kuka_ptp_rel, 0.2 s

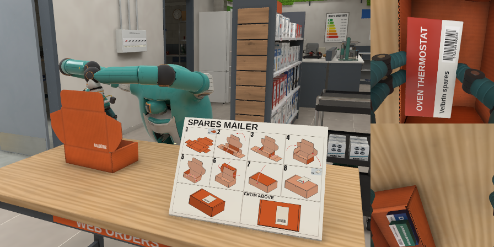R joints 121 78 -75 125 103 -88 -96, 430 -181 143, 9 0 -100, -98 16 -8, 126, tips 0 -75 146, 12 74 147, -12 74 147. L joints 129 29 -83 70 -80 102 67, 542 2 135, 0 24 -97, 100 1 0, 49, tips 0 33 145, 12 -33 146, -12 -34 146. Torso joints 380. Base. Camera 1608 985 501, -85 -48 -24, -49 87 -1

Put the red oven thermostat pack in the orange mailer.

R: PTP_REL {A1 -0.07, A2 0.09, A3 -0.01, A4 -0.04, A5 -0.01, A6 0.05, A7 -0.14}
R: GRIP(125.8)
L: PTP_REL {A1 -1.03, A2 -3.73, A3 -0.96, A4 -6.33, A5 -1.41, A6 -1.19, A7 -3.01}
L: GRIP(34.6)
